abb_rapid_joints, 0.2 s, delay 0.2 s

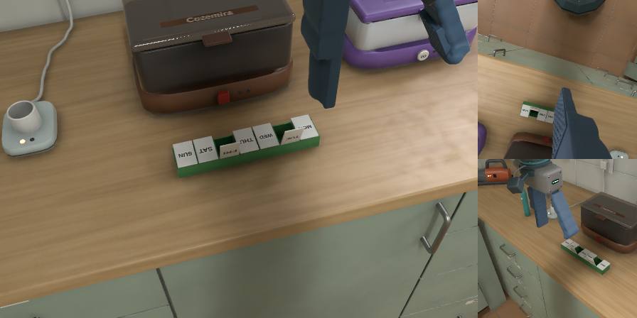R joints 1 27 98 0 55 -1, 584 -12 280, 0 0 -100, 0 100 0, 90. Torso joints 303. Camera 308 122 547, 63 -12 -77, -25 -97 -5
MoveAbsJ [1.2,27.1,97.8,0.0,55.0,-1.3], vmax, fine, tool0;
g_MoveTo 90.0;
Set_torso [303.1];

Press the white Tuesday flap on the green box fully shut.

MoveAbsJ [1.8,28.9,96.3,0.1,52.6,-1.9], vmax, fine, tool0;
g_MoveTo 50.0;
